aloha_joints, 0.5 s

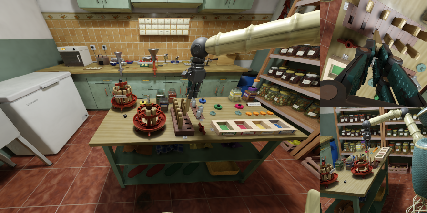R joints 157 42 34 109 -48 -78 127, 642 -275 216, 1 0 -100, 100 3 1, 9. Torso joints 400. Base. Head -9 33. Camera 138 -15 489, 83 -13 -54, -16 -99 0
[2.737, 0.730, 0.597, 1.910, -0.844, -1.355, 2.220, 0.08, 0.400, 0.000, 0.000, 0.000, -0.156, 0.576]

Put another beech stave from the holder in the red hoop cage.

[2.693, 0.674, 0.746, 1.853, -0.797, -1.436, 1.931, 0.00, 0.399, 0.000, 0.000, 0.000, -0.156, 0.576]
